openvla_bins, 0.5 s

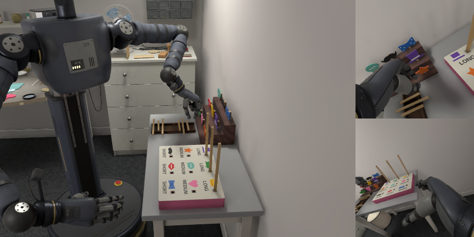R -224 234 844, 30 2 95, 95 5 -30, 96, tips 15 -12 123, 21 106 124, 4 106 125, -13 107 122, -28 104 102. L 67 -11 1326, 2 93 38, -100 5 -6, 2, tips 15 -34 125, 16 -60 126, 6 -44 74, -10 -40 66, -21 -39 60. Base. Camera 719, -1 -89 -46

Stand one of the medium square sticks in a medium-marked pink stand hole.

128 128 128 128 128 128 255 128 128 128 128 128 128 128 128 128 128 128 128 128 128 128 88 127 187 203 127 134 7 128 128 128 128 128 128 128 128 128 128 128 128 128 128 128 128 128 128
